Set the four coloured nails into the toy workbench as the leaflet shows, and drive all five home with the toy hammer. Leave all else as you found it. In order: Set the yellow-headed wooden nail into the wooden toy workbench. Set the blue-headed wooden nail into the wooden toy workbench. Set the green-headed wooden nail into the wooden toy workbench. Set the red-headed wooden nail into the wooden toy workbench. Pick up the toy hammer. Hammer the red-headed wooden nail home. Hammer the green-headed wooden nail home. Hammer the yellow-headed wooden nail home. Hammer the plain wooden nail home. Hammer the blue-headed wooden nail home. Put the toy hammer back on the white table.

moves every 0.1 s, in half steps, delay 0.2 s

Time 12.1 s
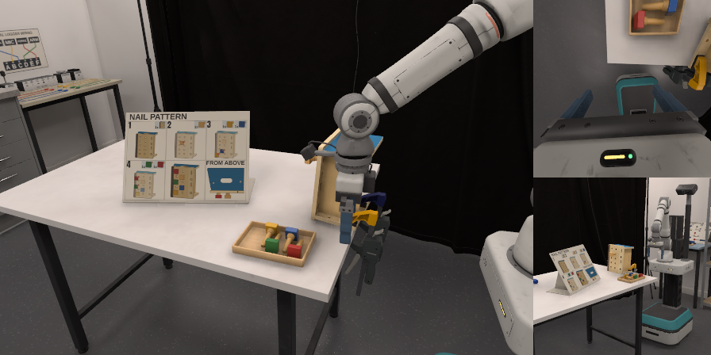C526 R536605408500600500528500596110e617498409

hold
B503500503
B510500509
B519500520
B528501532
B535501543
R499500497 B542503552
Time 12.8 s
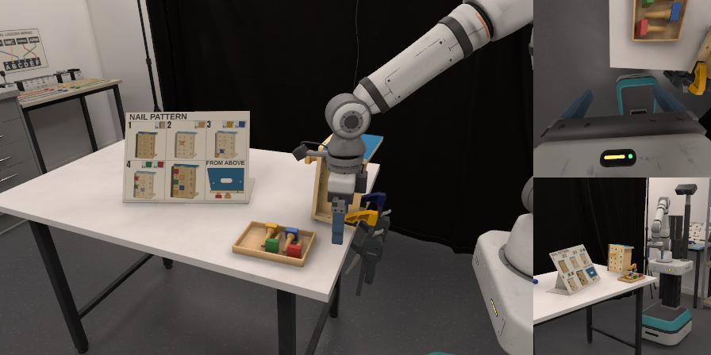C526 R528605405500600500524500597110e610498409

B547504559
B549504561
B548505562
B546506558
B540507547
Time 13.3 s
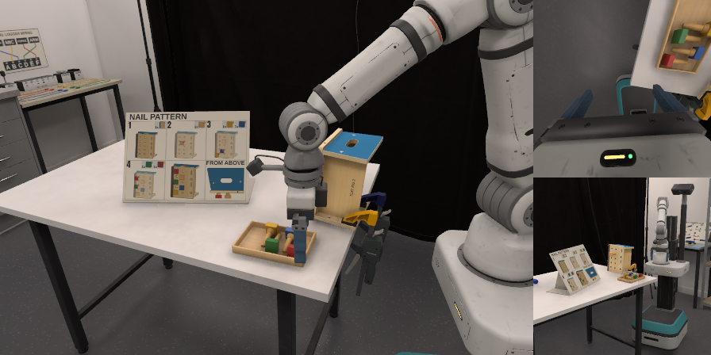C526 R505605388500600500507500600110e586498407

B533508537
B525510520
B515511504
R501500503
R503498503
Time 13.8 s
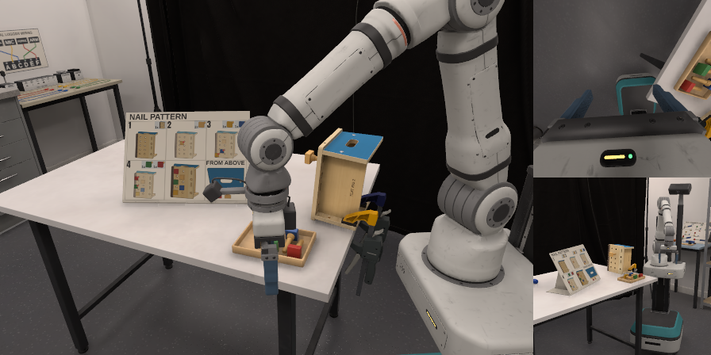C526 R495605375500600500496500600110e571498402

hold
hold
R499500504500498500460 B500500500
R502504520497492501460
R505508542495482503460
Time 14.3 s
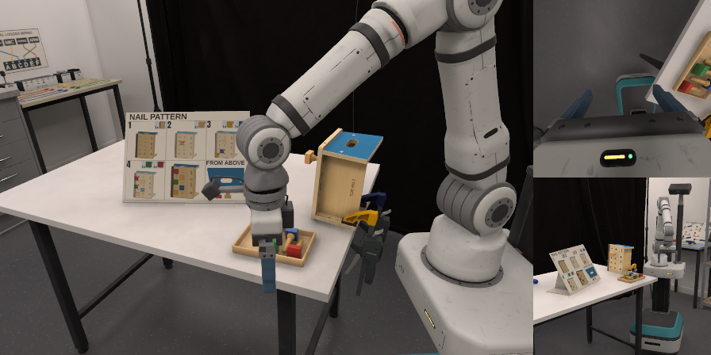C526 R496605377500600500495500600109e572498403

R501518572492470504460
R502522594489460507460
R505524605489454509463
R504524607491452509500
R504526607490452511500
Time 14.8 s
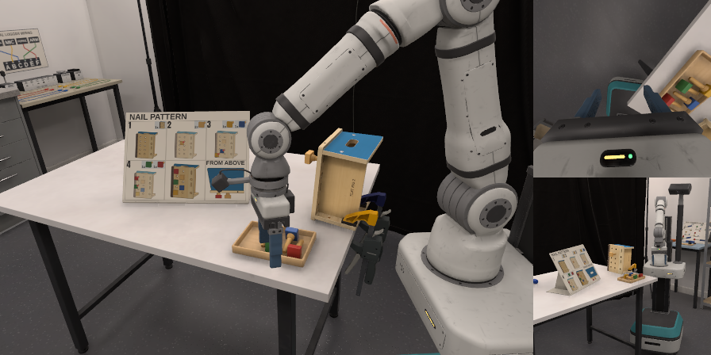C526 R496610397497600491467507594068e574497410

R504524607490454511500
R504524607491454514500
R502524606493454515500
R504524607493454515500
R502524606494454517500
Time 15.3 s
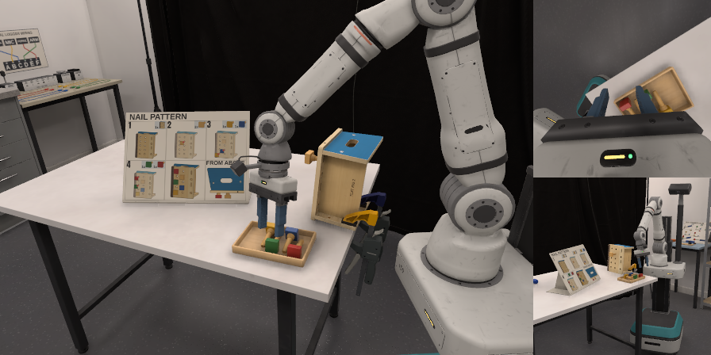C526 R496617429491597478427509567049e570499421

R502524602494456517500
R503520592495462515500
R502514564496472511500
R501508534499484508500
R501504515501492504500
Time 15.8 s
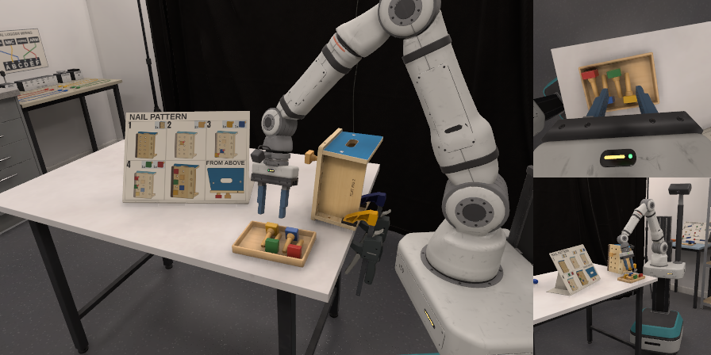C526 R496622452488594468408501539049e564503435

R501502511
R500500506500498500500
hold
R500500500
hold
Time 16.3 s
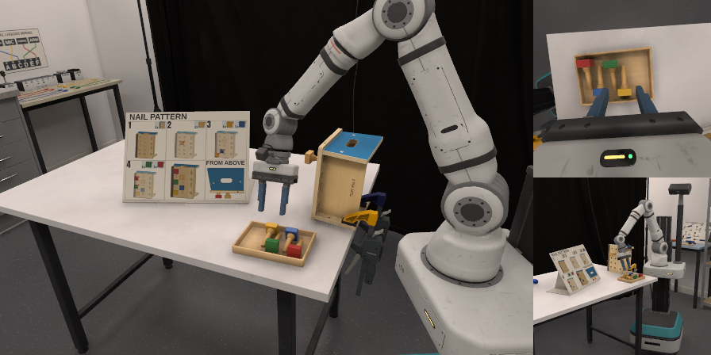C526 R496623454488594468407500537049e563504437

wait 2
R497526503500502500500
R494552506500506500500
R496556507
R499542502
R500530500
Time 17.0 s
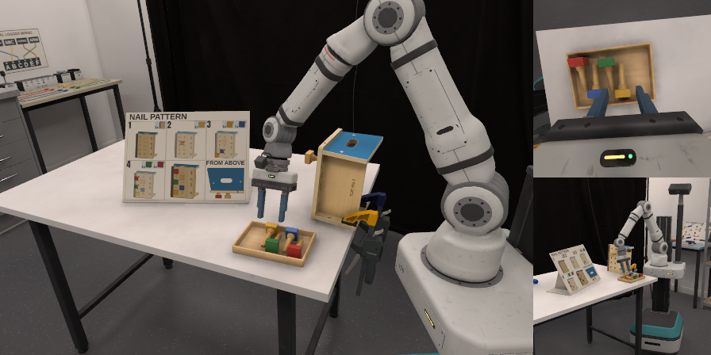C526 R495632455487594468408500539049e558507440

R500522500
R500512500
hold
hold
R500498500500500500473
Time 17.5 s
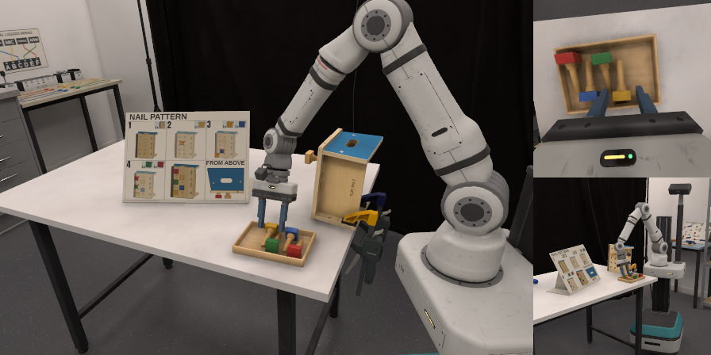C526 R495637454487594468408500539049e555510442

hold
hold
hold
hold
hold
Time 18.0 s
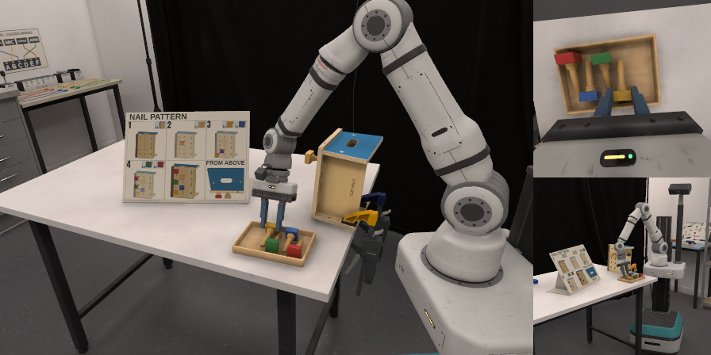C526 R495636454487594468408500539032e555510442

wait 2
R502476501
R501452503501508498500
R501434515498534487500
R501432530494562473500
R504450539493580464500
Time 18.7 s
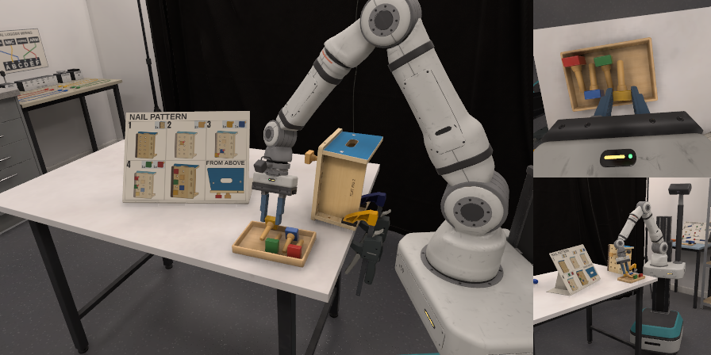C526 R496628456487594470413504549032e560506439

R506472538494590462500
R509488537496594461500
R511494535498594461500
R513496536500594462500
R513498536503594461500
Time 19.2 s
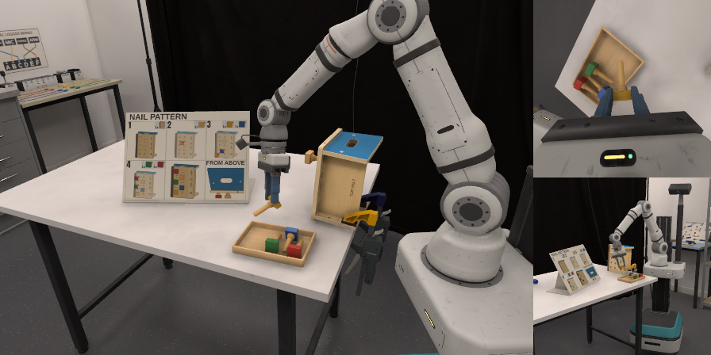C526 R498620467497596473491527596032e561506441

R511502535504596461500
R511502535508596465500
R513502536510594465500
R513502536511594466500
R511504535514596465500
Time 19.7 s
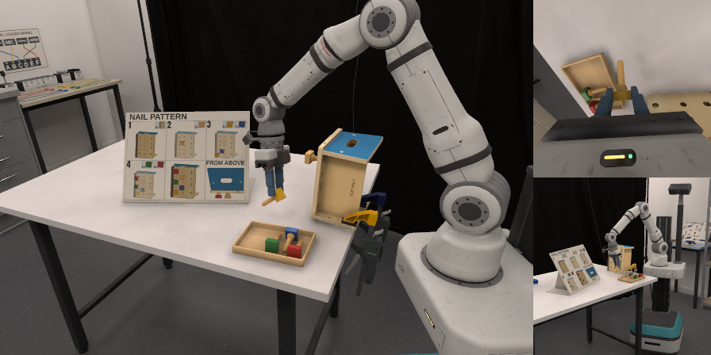C526 R501620477508597477575509566032e558509445

R513504536516596465500
R515502539517594468500
R518504540518594470500
R520506541523596470500
R522506541525596470500
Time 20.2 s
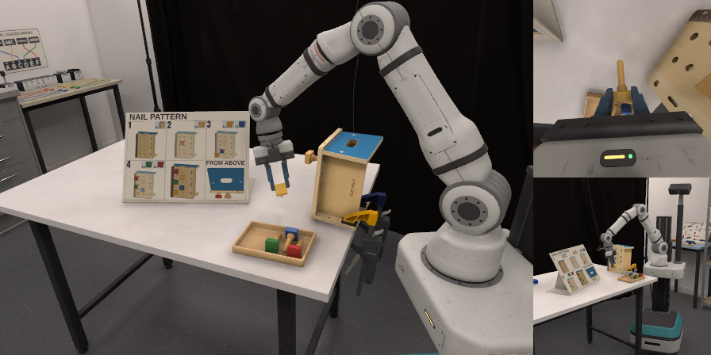C526 R504621486518596480598480491032e555513450

R526508542524594472500
R529508546526594473500
R535510546526594473500
R539514549528594473500
R542518550530592474500
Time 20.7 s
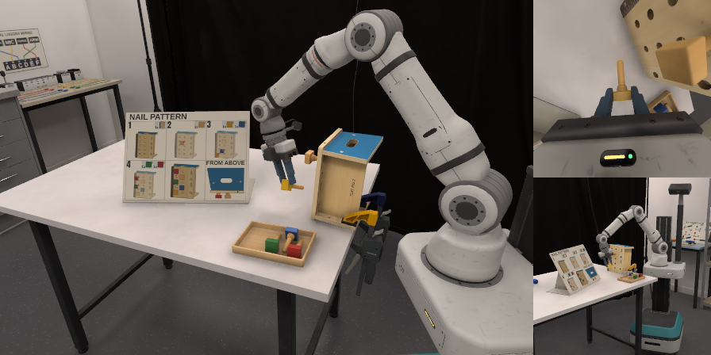C526 R511623498527595482546472416032e554516456

R542522550530590474500
R537520546527580475500
R529520539523564476500
R517514525514542484500
R506508513507522492500
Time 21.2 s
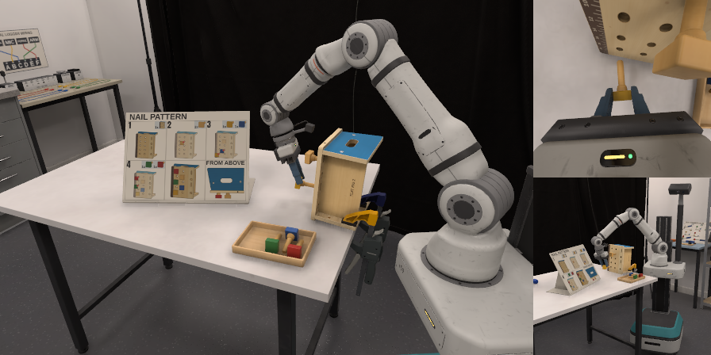C526 R521629511535592483469494405032e554522465

R503502505504510495500
R501500503503504497500
R501500503503502499500
R502500501500502500500
R502500501500502500500
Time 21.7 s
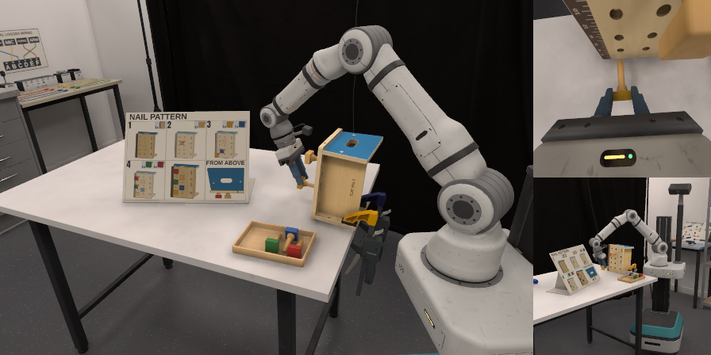C526 R522630513537591483458500409032e553524466

hold
R500500500
hold
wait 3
R505498497500502500500
R508498494499504497500
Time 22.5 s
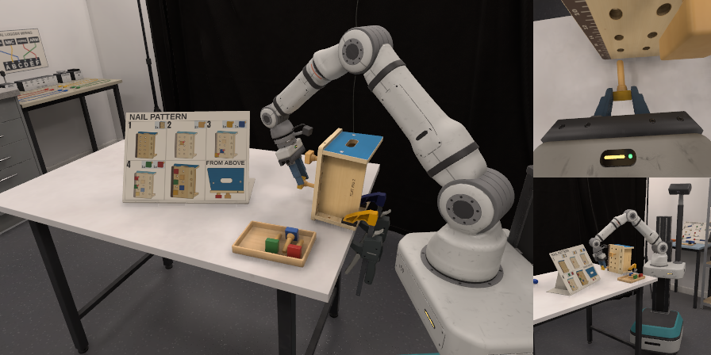C526 R522630513537591482457500410032e553524467

R509498492
R509500492
R511498493
R510500495
R510500495
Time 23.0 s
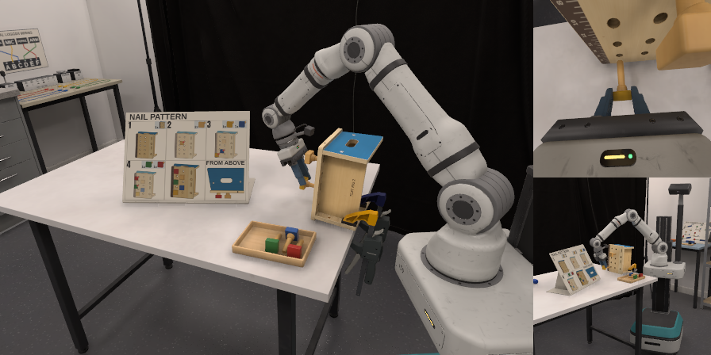C526 R525630511538591481455500410032e555523466

R510500495
R510500495
R510500495
R510500495
R513500494
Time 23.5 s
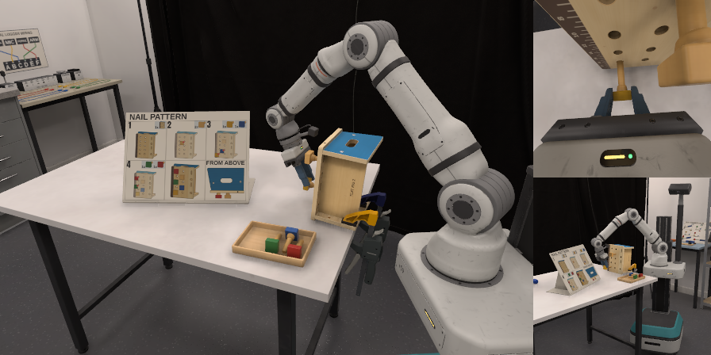C526 R528630510538591481455500410032e556521465

R513500494
R511500493
R511500493
hold
R503500499
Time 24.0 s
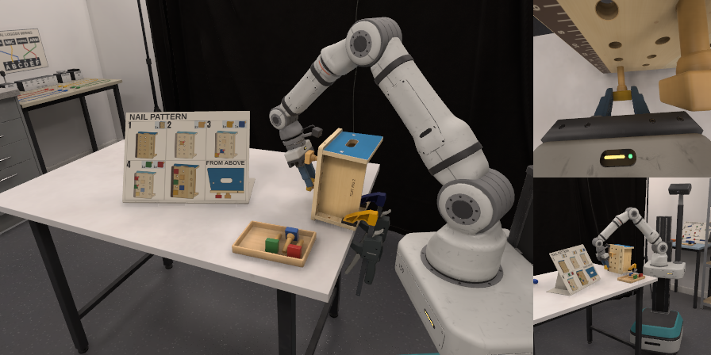C526 R530630509537591482456500410032e558519464

hold
hold
R503500499500502500510
R503500499500502500505
hold
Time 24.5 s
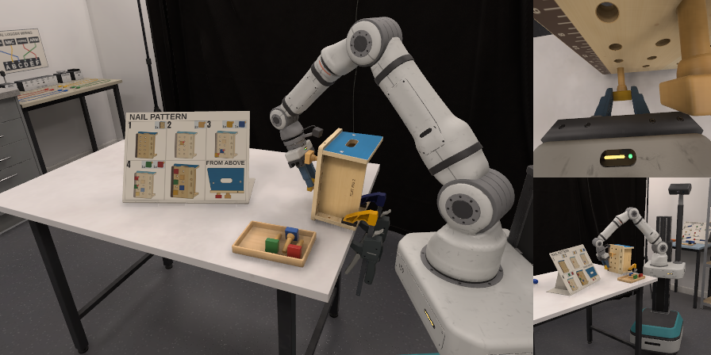C526 R530630509537591481455500411032e558520464

hold
hold
hold
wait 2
R487496506500498500500
R475484513497492501512
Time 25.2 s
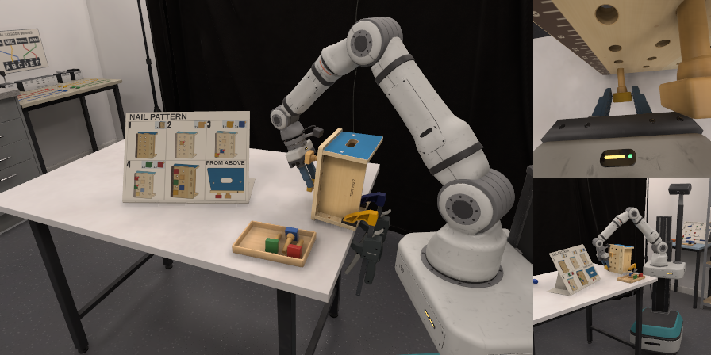C526 R530630509537591481455500411037e558520464

R463448517489470507500
R455416514481444513500
R450426498473424518500
R446462480467412523500
R446492465466408527500
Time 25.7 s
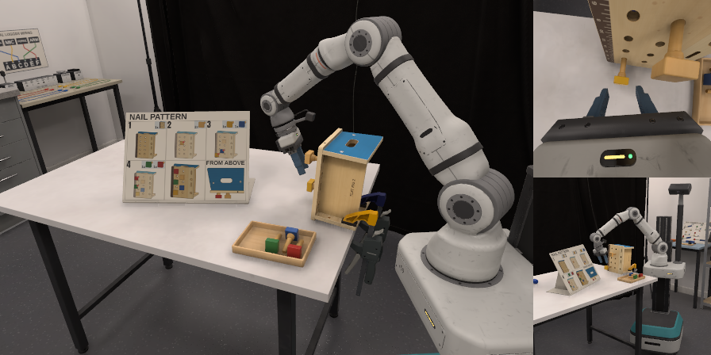C526 R520617511536592483491485401049e556519462

R453506459466406527500
R460510455466406527500
R467510453466406527500
R474506451466406527500
R479506451468406527500
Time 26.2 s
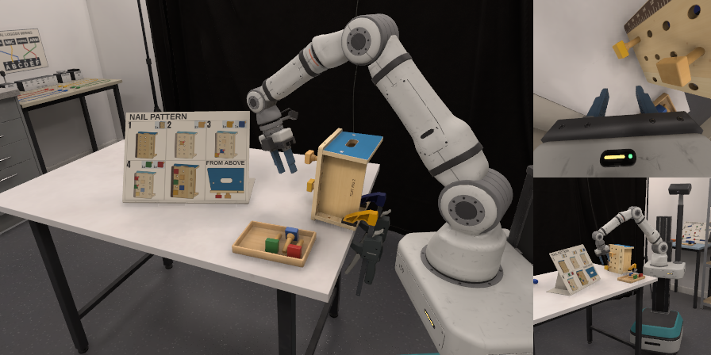C526 R508617500530594482573466440049e553517456

R484506453468406527500
R487506451469406530500
R487508451471406530500
R488510454471406530500
R491512453473406531500
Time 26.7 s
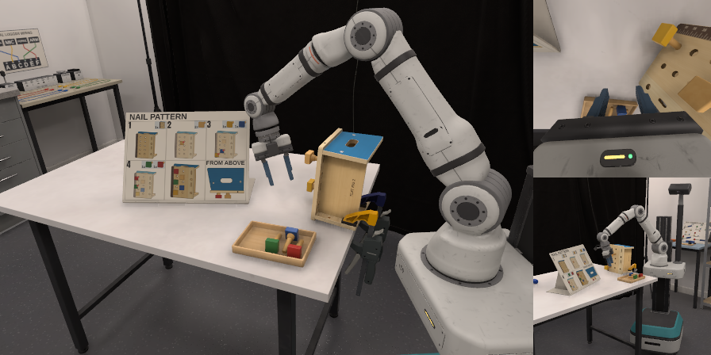C526 R504619487523595478594484529049e554514451

R492512453474406533500
R494510454474406533500
R494510454475408536500
R497510453477408539500
R499510451480406540500
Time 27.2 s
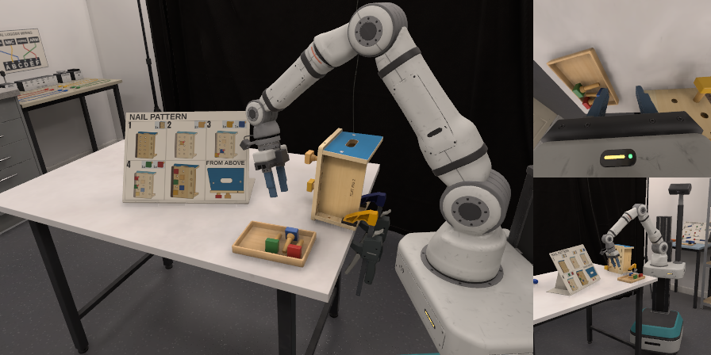C526 R502622472515594470528525593049e555512447

R501512452482406540500
R506510449485408544500
R514510446488410549500
R520512441489412551500
R522512442494418549500
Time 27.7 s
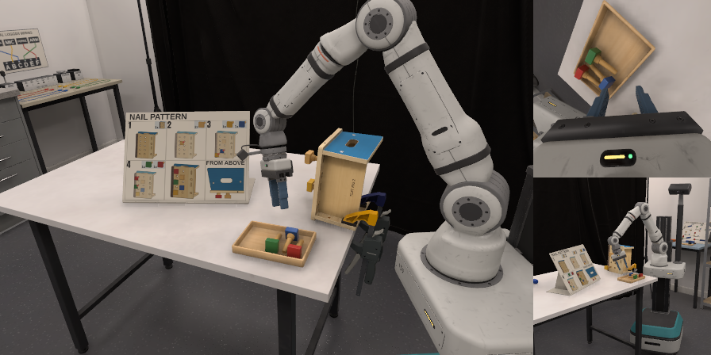C526 R503625460506594466446532578049e559508442

R522510446499428546500
R519506462499450534500
R511504480500474519500
R504502493499488508500
R504500495501494504500
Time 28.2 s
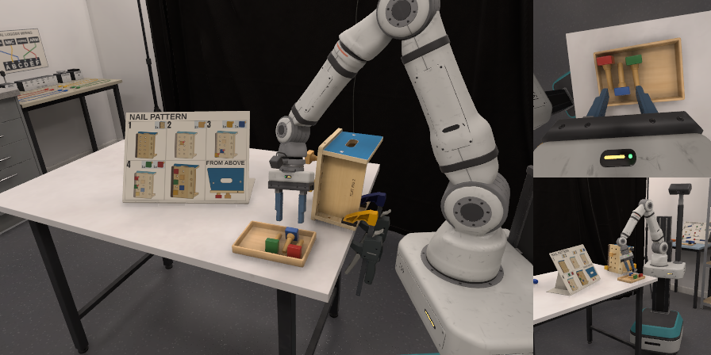C526 R509628448493593463407507535049e565503437

R501500498499496502500
R501500498500498500500
hold
hold
hold
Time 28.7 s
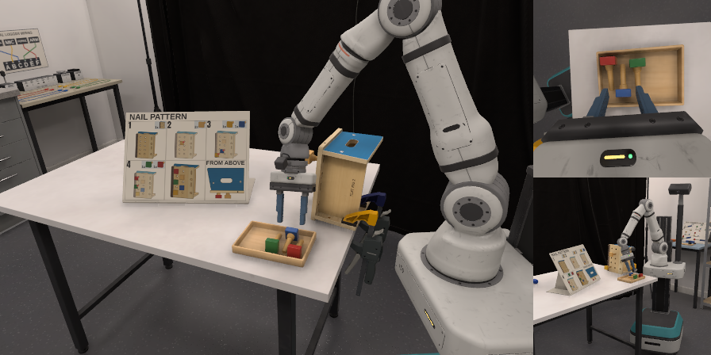C526 R509628448493593463406505533049e566503437

hold
R500506500
R498516499499502502500
R498528499
R500534500500500500500
R500530500
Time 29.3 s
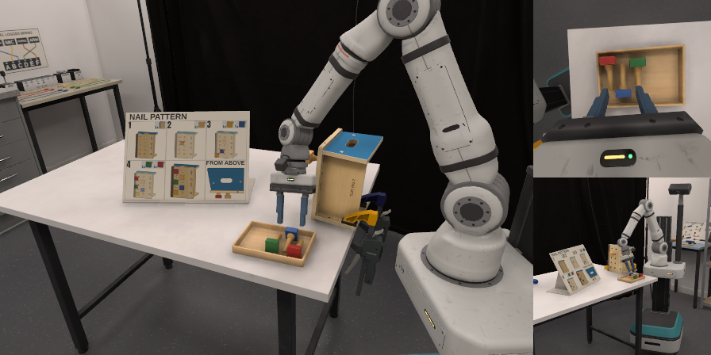C526 R509630448492592463406505533049e564504438

R500522500
R500512500
hold
hold
R500498500500500500473
